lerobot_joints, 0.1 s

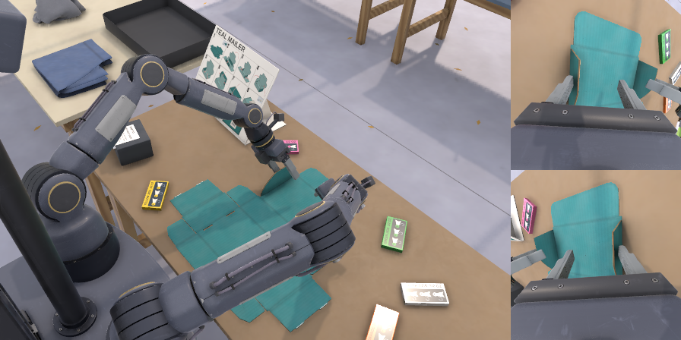R joints 12 66 21 68 -17 33 9, 662 -86 74, 28 46 -84, 0 -88 -48, 78. L joints 7 64 11 68 -2 32 0, 661 86 75, 28 -46 -84, 0 -88 48, 78. Torso joints 572. Base. Camera -48 -623 1098, 45 54 -71, 77 -64 0
{"right_j1.pos": 11.8, "right_j2.pos": 65.8, "right_j3.pos": 20.8, "right_j4.pos": 67.8, "right_j5.pos": -17.5, "right_j6.pos": 32.6, "right_j7.pos": 9.1, "right_grip.pos": 71, "left_j1.pos": 6.8, "left_j2.pos": 64.5, "left_j3.pos": 11.2, "left_j4.pos": 67.8, "left_j5.pos": -2.1, "left_j6.pos": 32.1, "left_j7.pos": -0.4, "left_grip.pos": 71, "t1.pos": 571.6, "forward.pos": 0.0, "left.pos": 0.0, "turn_left.pos": 0.0}

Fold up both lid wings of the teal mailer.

{"right_j1.pos": 16.9, "right_j2.pos": 69.4, "right_j3.pos": 27.0, "right_j4.pos": 71.1, "right_j5.pos": -15.1, "right_j6.pos": 23.5, "right_j7.pos": 4.8, "right_grip.pos": 71, "left_j1.pos": 12.7, "left_j2.pos": 67.6, "left_j3.pos": 19.2, "left_j4.pos": 71.3, "left_j5.pos": 1.0, "left_j6.pos": 22.8, "left_j7.pos": -5.9, "left_grip.pos": 71, "t1.pos": 571.6, "forward.pos": 0.1, "left.pos": -0.1, "turn_left.pos": 0.0}
